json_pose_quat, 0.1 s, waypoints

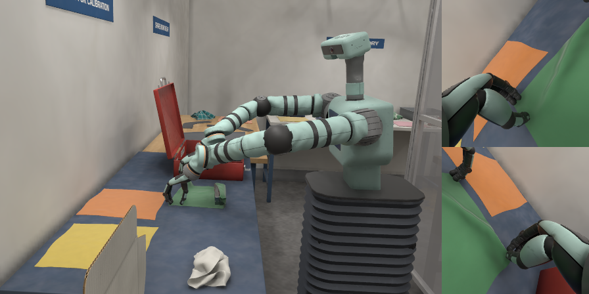R 660 -5 38, 4 1 -100, 99 16 4, 0, tips 13 37 102, 18 47 104, 4 45 104. L 672 190 13, 2 0 -100, -99 12 -2, 25, tips 13 -22 104, 18 -59 105, 3 -59 105. Base. Camera 458 1514 528, 5 -97 -23, -100 -6 4
{"right": {"position": [0.660, -0.005, 0.038], "rotation": [0.012, 0.646, 0.763, 0.016], "gripper": 0.000, "thumb": [0.013, 0.037, 0.102], "index": [0.018, 0.047, 0.104], "middle": [0.004, 0.045, 0.104]}, "left": {"position": [0.672, 0.190, 0.013], "rotation": [0.007, -0.663, 0.748, -0.008], "gripper": 0.025, "thumb": [0.013, -0.022, 0.104], "index": [0.018, -0.059, 0.105], "middle": [0.003, -0.059, 0.105]}, "base": [0.000, 0.000, 0.000]}

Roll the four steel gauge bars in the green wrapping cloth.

{"right": {"position": [0.661, -0.005, 0.037], "rotation": [0.009, 0.646, 0.764, 0.012], "thumb": [0.014, 0.041, 0.101], "index": [0.017, 0.042, 0.103], "middle": [0.004, 0.045, 0.103]}, "left": {"position": [0.672, 0.190, 0.011], "rotation": [0.008, -0.664, 0.748, -0.010], "gripper": 0.019, "thumb": [0.013, -0.028, 0.103], "index": [0.018, -0.056, 0.105], "middle": [0.003, -0.057, 0.105]}}
